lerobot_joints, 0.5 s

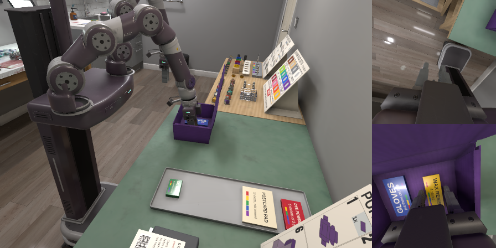R joints -36 46 13 95 -24 17 57, 448 63 23, 22 1 -98, 3 -100 0, 49. L joints 46 11 13 137 1 19 -42, 232 366 124, 0 -1 -100, 8 -100 1, 28. Torso joints 684. Base. Camera 563 -820 574, -15 85 -51, 98 20 5
{"right_j1.pos": -36.3, "right_j2.pos": 46.3, "right_j3.pos": 12.9, "right_j4.pos": 94.6, "right_j5.pos": -24.2, "right_j6.pos": 17.2, "right_j7.pos": 57.1, "right_grip.pos": 52, "left_j1.pos": 45.9, "left_j2.pos": 10.9, "left_j3.pos": 13.3, "left_j4.pos": 137.3, "left_j5.pos": 0.6, "left_j6.pos": 18.7, "left_j7.pos": -41.8, "left_grip.pos": 30, "t1.pos": 684.3, "forward.pos": 0.0, "left.pos": 0.0, "turn_left.pos": 0.0}

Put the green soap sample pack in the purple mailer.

{"right_j1.pos": -34.7, "right_j2.pos": 35.6, "right_j3.pos": 9.4, "right_j4.pos": 100.7, "right_j5.pos": -16.3, "right_j6.pos": 24.3, "right_j7.pos": 47.1, "right_grip.pos": 52, "left_j1.pos": 45.9, "left_j2.pos": 10.8, "left_j3.pos": 13.3, "left_j4.pos": 137.3, "left_j5.pos": 0.5, "left_j6.pos": 18.7, "left_j7.pos": -41.7, "left_grip.pos": 30, "t1.pos": 684.4, "forward.pos": 0.1, "left.pos": -0.2, "turn_left.pos": 0.0}
